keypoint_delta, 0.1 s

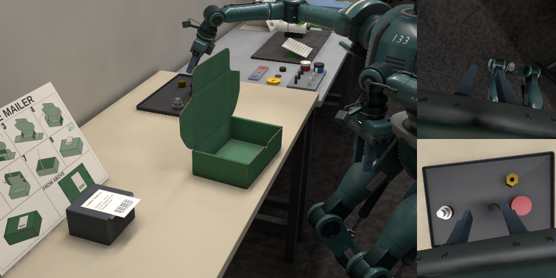R -64 638 1797, -38 92 8, 24 2 97, 54. L 360 609 1051, -1 100 -1, -27 0 96, 34. Base. Camera 752, 0 46 89, 100 1 0

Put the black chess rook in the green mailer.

R500512517517501476478499480 L500500501 B500500500
